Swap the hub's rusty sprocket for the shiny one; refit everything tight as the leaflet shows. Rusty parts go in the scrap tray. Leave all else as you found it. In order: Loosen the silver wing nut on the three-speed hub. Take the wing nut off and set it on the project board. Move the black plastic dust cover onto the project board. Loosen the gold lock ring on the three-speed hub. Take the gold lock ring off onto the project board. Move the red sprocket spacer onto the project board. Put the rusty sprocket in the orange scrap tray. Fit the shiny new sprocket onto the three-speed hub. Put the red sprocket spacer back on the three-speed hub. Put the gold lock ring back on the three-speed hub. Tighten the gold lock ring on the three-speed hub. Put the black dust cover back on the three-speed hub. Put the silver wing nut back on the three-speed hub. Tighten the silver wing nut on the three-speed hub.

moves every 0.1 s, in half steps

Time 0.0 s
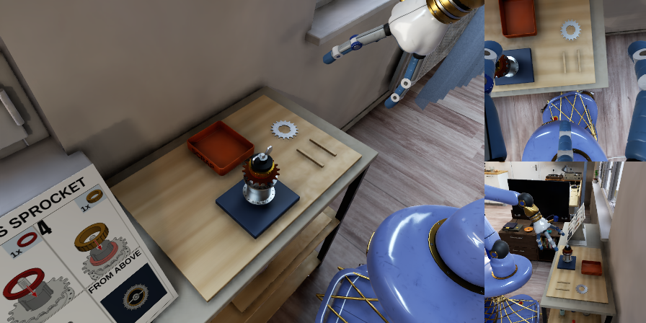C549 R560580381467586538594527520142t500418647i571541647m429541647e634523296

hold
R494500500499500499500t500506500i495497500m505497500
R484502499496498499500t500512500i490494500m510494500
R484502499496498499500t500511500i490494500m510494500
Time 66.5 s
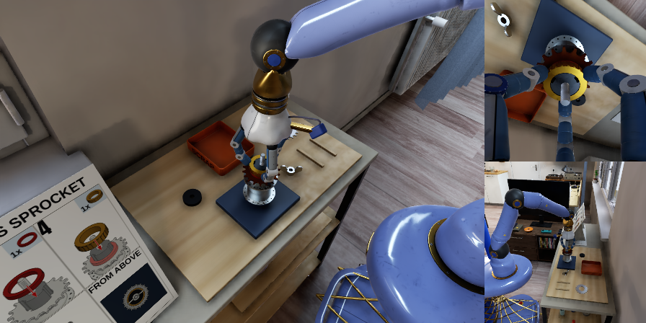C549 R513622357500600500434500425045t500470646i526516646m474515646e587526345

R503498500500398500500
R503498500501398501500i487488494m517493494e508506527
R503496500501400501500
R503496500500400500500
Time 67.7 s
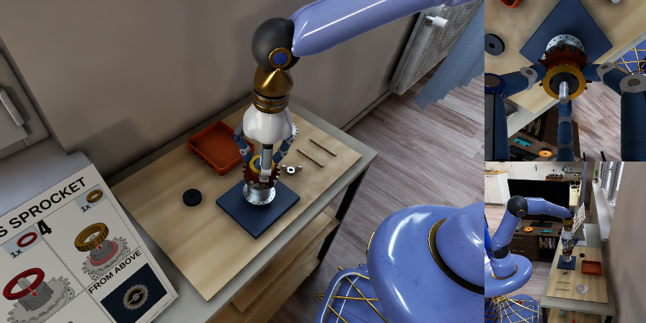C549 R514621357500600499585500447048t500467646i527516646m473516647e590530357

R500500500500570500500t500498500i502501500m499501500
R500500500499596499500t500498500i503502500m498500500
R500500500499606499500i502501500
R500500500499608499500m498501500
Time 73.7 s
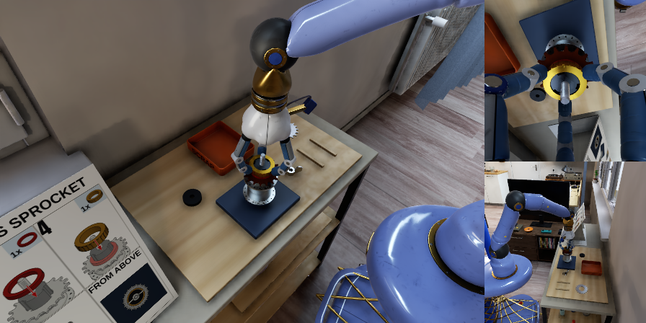C549 R513621357500600499504499400045t500469646i527515646m474515646e588527349

R503498500501398501500
R503498500500398500500
R503498500500398500500i485492494
R503498500500406500500t500509497i488494496m513495496e508514535
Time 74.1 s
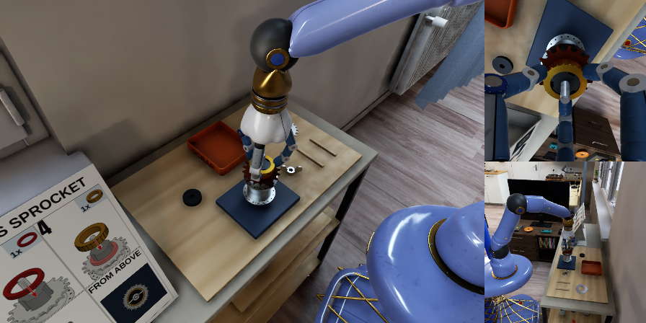C549 R513621357500600500573500432045t500469646i527515646m475515646e589529355

R503496500500444500500t500503499i496498499m504498499
R503498500500486500500t500499500i501500500m499500500
R503498500500518500500t500499500i501500500m499501500
R501498501500538500500t500499500i501500500m499502500
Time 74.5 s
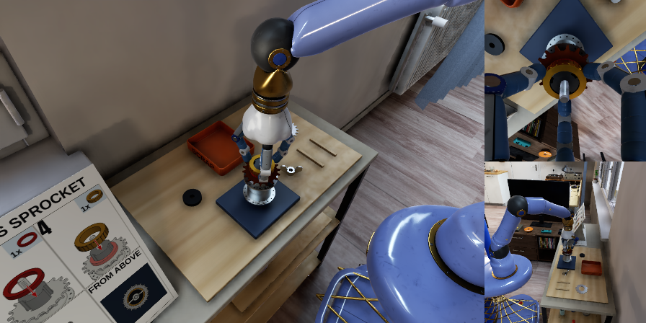C549 R514621357500600500585500447049t500466646i528515647m473515647e590530357

R500500500499566499500t500498500i502501500m498502500
R500500500499588499500t500497500i503502500
R500500500500598500500m497502500
R501500499500600500500t500499500
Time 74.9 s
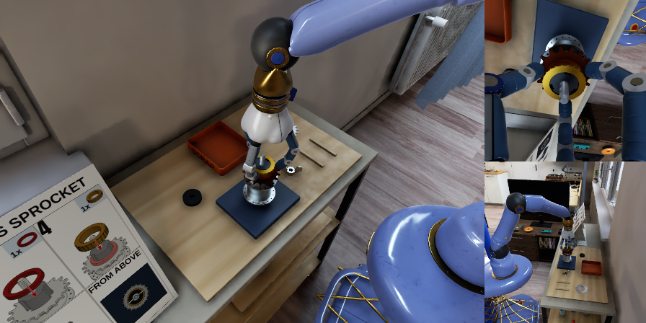C549 R514621357500600500540500408054t500464646i531517647m471517647e589528352

R499498499499600499500i501501500m498501500
R500498500499600499500
R500500500500600500500
R500500500499598499500i500501500m499500500
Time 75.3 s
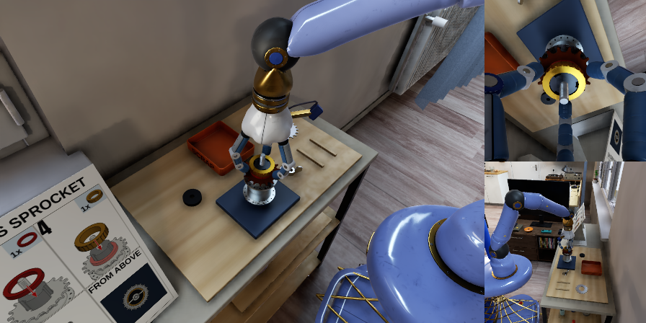C549 R514621357500600500465500406056t500464646i532518647m469518647e588526346

R500500500499598499500
R500500500499600499500
R500500500500600500500
R499500501500600500500
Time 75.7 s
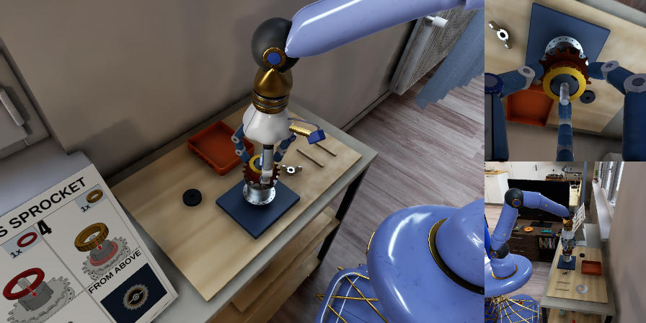C549 R514621357500600500410500456057t500464646i531518647m468518647e587525342

R500498500499598499500
R500498500499598499500
R500500500499600499500
R500500500499600499500
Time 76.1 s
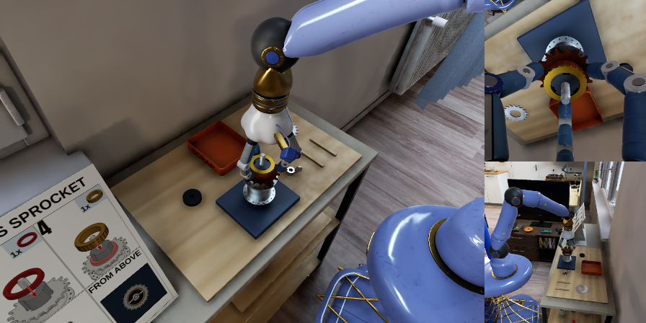C549 R514621357500600499404500529057t500464646i531518647m468518647e585525339

R500500500500600500500
R500500500500600500500
R501500501499600499500
R500500500499600499500e498500496
